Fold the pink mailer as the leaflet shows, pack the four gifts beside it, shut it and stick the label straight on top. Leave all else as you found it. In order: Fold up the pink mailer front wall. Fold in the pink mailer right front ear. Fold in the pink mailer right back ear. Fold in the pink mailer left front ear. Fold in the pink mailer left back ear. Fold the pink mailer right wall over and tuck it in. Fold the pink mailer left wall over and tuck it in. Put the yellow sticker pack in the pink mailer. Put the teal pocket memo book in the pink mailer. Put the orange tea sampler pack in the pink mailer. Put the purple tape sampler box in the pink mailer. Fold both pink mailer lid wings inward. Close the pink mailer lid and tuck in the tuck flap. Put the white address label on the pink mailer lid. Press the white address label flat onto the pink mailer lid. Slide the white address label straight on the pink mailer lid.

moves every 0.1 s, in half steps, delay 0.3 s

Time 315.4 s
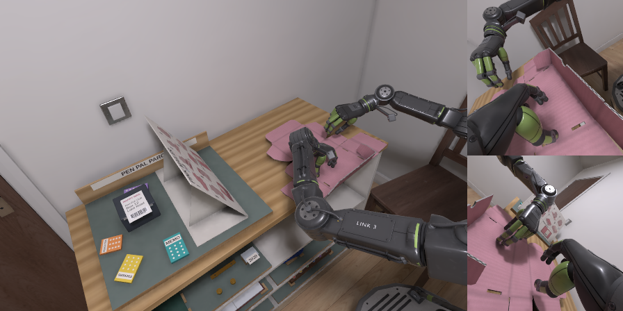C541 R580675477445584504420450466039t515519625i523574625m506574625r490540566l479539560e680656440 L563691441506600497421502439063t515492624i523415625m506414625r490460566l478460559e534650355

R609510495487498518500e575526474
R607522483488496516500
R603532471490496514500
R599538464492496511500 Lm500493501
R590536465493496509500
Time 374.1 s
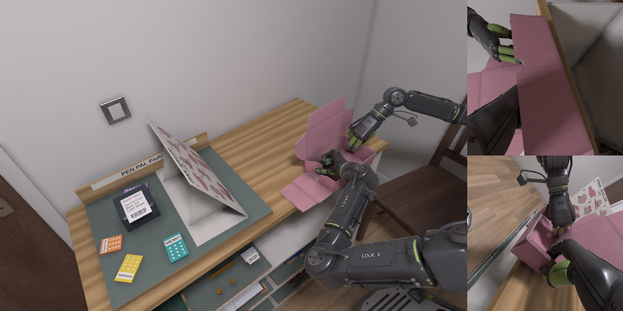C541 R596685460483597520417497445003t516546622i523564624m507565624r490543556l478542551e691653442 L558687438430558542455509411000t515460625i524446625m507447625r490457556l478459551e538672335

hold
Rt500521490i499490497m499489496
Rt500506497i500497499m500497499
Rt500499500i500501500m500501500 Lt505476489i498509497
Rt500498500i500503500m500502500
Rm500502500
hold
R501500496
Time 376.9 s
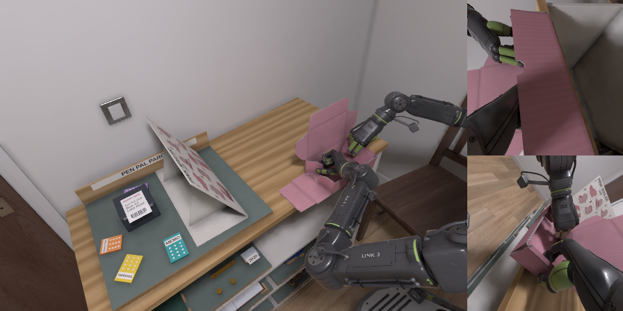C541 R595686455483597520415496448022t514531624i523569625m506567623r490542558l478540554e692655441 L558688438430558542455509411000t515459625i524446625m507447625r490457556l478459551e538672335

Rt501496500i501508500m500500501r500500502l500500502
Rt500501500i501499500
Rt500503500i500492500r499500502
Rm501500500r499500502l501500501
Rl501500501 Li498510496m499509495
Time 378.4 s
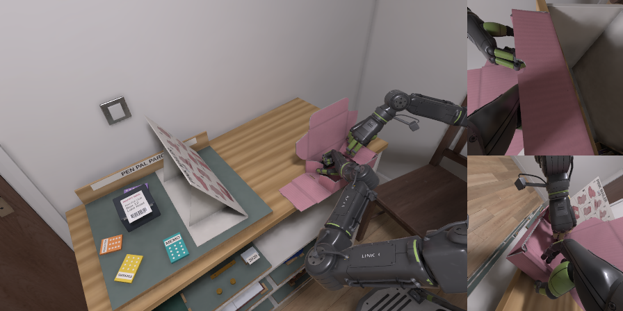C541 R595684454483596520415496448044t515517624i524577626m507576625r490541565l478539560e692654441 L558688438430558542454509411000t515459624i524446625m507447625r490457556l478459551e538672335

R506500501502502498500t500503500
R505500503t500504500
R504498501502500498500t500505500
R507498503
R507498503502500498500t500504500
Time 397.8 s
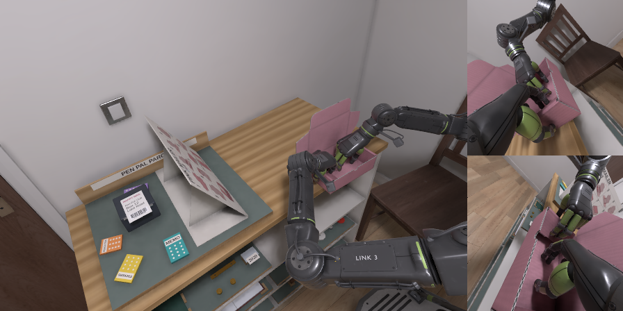C541 R582690443491598516407497464043t515519624i524580627m507574626r490540566l478539560e680657439 L559685428503595530418519446040t515480624i524424625m506426625r490460566l479461559e524654329

Ri500495500 L500500500498500502500t500496500i500500501m500504500
Ri500494500 L500504500497500509500i500499500
Ri500493499 L500506502496500513500m500499500
Ri499493499 L498504500496500511500t500496500m500498500
Ri499492499 L498502498497500507500t500495499i500504500m500504499
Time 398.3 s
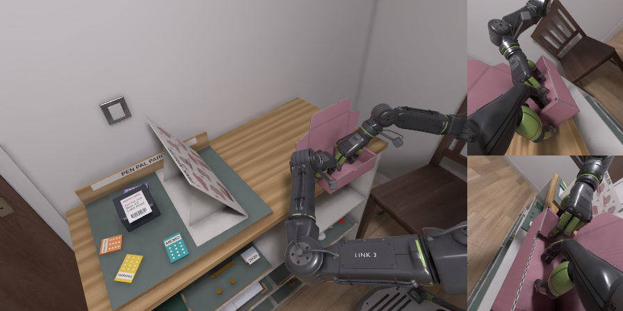C541 R581691443491598516407497464042t515519624i524579626m507574626r490540566l478539560e680658439 L558686427499596529417515446040t515480624i524425625m506426625r490460566l479461560e524654330

Ri499491499 L497500496497500505500t500494499r500500498l500500498
L495498497r500500497
Ri500490499 L495496497498500502500i499504499m500505499
L495496497498500502500t500497499i499504499l501499499
Ri499489499 L495496497499500504500m500505499
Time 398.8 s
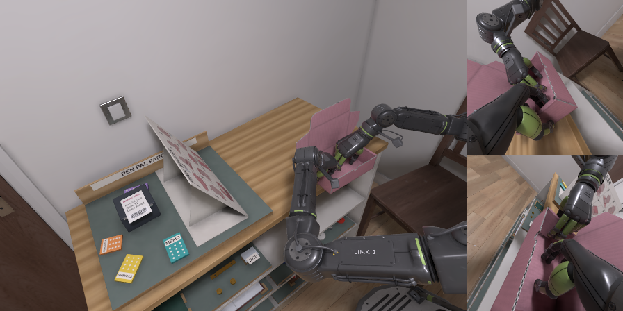C541 R581691443491598515407497464042t515519624i524578626m507574626r490540566l478539560e680658439 L557687427491596526416507445031t515473624i524425626m506428625r490460566l479461559e524652332

Ri499488499 L495496497499498504500i500503500
Lt500498500i500503500
Ri499489499 L500494498t500497500i500504500m499505499r500499499l500500499
L500494500t500496499i500504499m499506499
Ri500492499 L500492500t501495499i500505499m500507499l500500499
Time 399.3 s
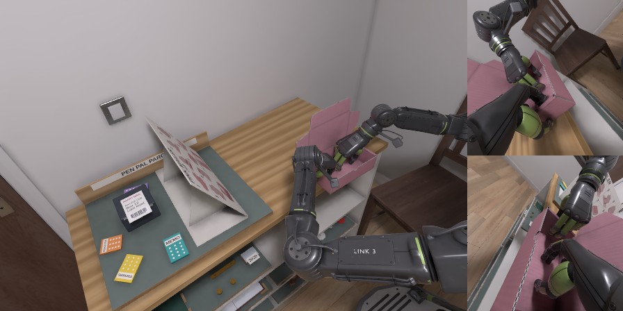C541 R581691443491598515407497464040t515519624i524575625m507574626r490540566l478539560e680658439 L556687426489596524417504445025t515469623i523428625m507430625r490460564l479460557e524651332

Ri500494499 L500492500500500500500t501494499i499506499m500507498r500500499
Ri501496499 L498492500t501494499m500508498l500500499
Ri500497499 L500492500500500500500t500492498i499506499m499509497
Ri500498500 Lt500491497i500507499m499509497r500500499
Ri500498500 L500494500t500489497i500508499m500510497
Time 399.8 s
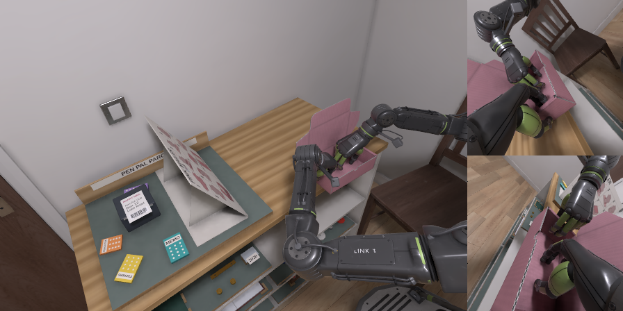C541 R581691443491598516407497464038t515519624i523570625m507574626r490540566l478539560e680658439 L556686426488596524417504445019t516465623i524431625m506432625r490459562l479460556e523651332

Ri501499501 Lt501488496i499508498l500500499
Ri501500501 Lt501486495i499509498m500511497r499499499
L500494500t501484494i499510497m499512496
Ri501501501 L500492500t501483494
Lt501482493i499510497m499513495r500500499
Ri501502501 L500490500t501481493l501499499
Lt501480492i498511497r500500499
Ri500503500 Lt502479491i498512497m499515494
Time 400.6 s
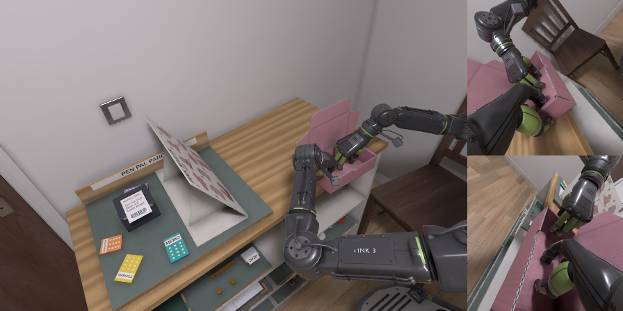C541 R582691443491598516407497464038t515519624i524571625m507574626r490540566l478539560e680657439 L556686426489597523416503445016t516465623i524433625m506434626r490458561l478460555e523651332

Lt502478491i498513497r500500499
Ri500503501 Lt502477490m500516494l500500499
Ri501503501 Lt502475489i499513496
Ri501504501
Ri501504501 Lt502473487i498514495m499517492r500499499
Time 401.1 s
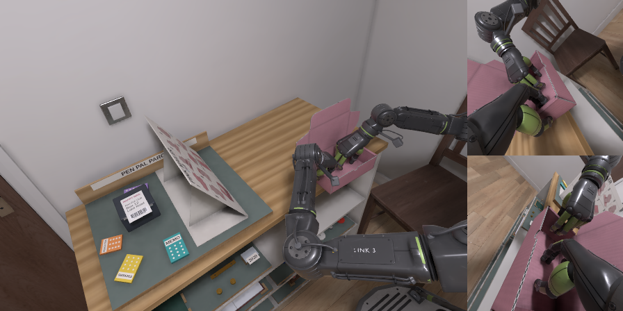C541 R582691443491598516407498464039t515519624i523572624m507574626r490540566l478539560e680657439 L556685426489597523416503445015t516465623i523434625m506434626r490459559l479459554e523651332

Ri501505501 L500490500
Ri501505502 L500488500t502471486i498514495r500499499
L500486500
Ri501506502 Lt503470485i498514495m498518492r500500499l500499499
Lt503470485i498513496
Ri501508501 Lt503471485m498515493r500500499
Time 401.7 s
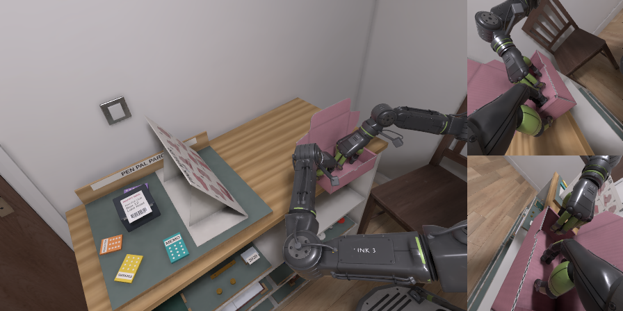C541 R582691444491598516407498464039t515519624i524572625m507574626r490540566l478539560e680657439 L556685426488597523417503445012t516463623i523436625m507436625r490458558l478459553e523651332

Ri501509501 Lt503470484i499511497m498516493
Lt503468482i499512496m499517492r500499499l500500499
Ri502509502 Lt504466481i499513495m500518491
Ri502510502 L504490501t505465480i498514495m500519491
Lt503468483i498512496m497517492r500500499
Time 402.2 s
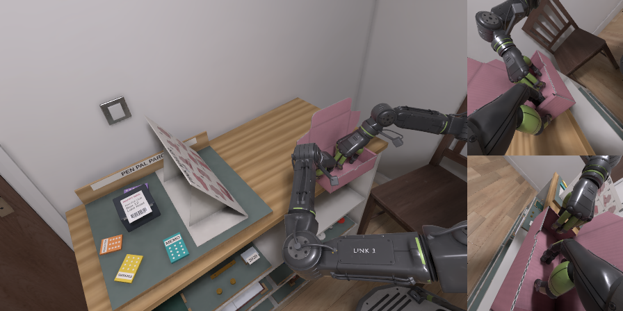C541 R582690444491598516407498464038t515519624i523571625m507574626r490540566l478539560e680657439 L555685426488597523417503445004t516460622i523441624m505440624r490458557l478458552e523650332

L507496503t501475488i498508497m497514493
Ri502511501 L507500503t501479491i499505498m500512494
L507500503t501481492i500503499m501510495
Lt501483493i500501499m499508496
L506502501t500485494i500501500m499507497
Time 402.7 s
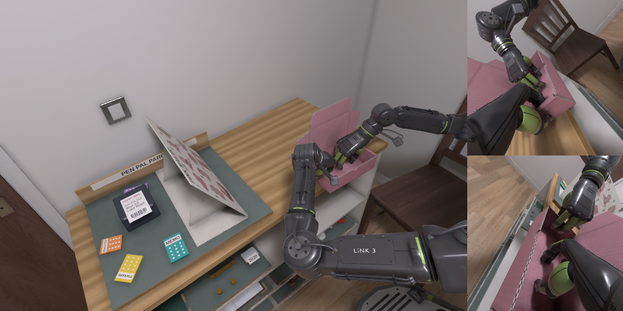C541 R582690444491598516407498464039t515519624i524572625m507574626r490540566l478539560e680657439 L555685426488597523417503445004t515461623i523442624m505441625r490457556l478458551e523651332

Ri502511501 L506508501t500486495i501500500m500506497
L506514501t500487495
L506520501
L506522501t500488496i500499500m499505498
Ri502511501 L506524501t501488496
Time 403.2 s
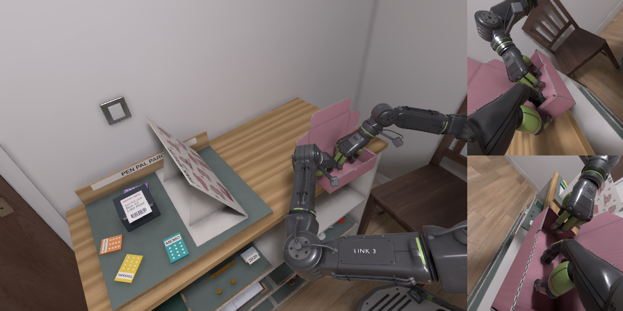C541 R582691444492598516407498464039t515519624i524573625m507574626r490540566l478539560e680657439 L555686426488596524417503445005t515462623i523441624m506441625r490457556l478458551e523651332

L506522501t502488496i499503499
L506520501t503488496m500504499
Li499503499
Lm500503499
L506520499t503487496
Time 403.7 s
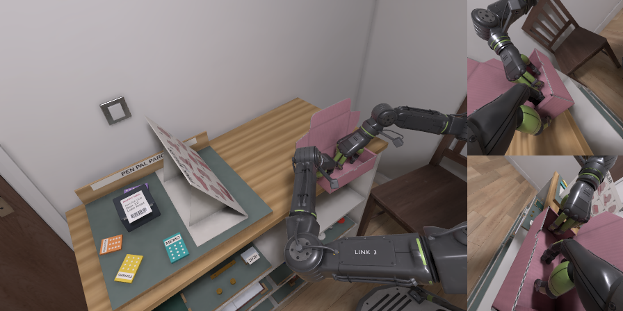C541 R582691444492598516407498464039t515520624i523574625m507574626r490540566l478539560e680657439 L555687427488596525417504445005t513462623i524442624m506442624r490457555l478458551e524652332

L506520499496502499500i500501500
hold
Lt504487496
Lt503490497m500502500
Ri503511502 L504520501t501497499i499500500m500501500
Lt500501500i500499500m500499500
L504522501t500503500i500496500m500497500
L504522499t500503500m500495500
Ri503511500 L504522497i500498500r500500501
